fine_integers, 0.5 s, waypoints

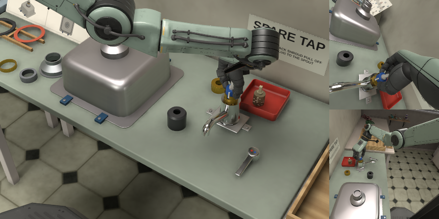R 544 -429 125, 9 -4 -100, 59 81 2, 26, tips 20 30 148, 31 75 150, 8 74 149, -14 52 68. Camera -339 -881 974, 57 45 -69, 61 -79 -1
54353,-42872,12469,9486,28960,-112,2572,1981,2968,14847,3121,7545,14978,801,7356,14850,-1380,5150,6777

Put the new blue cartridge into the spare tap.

54328,-42891,12348,9491,29012,-153,2743,1979,2887,14840,3128,7606,14943,803,7463,14852,-1378,5154,6769
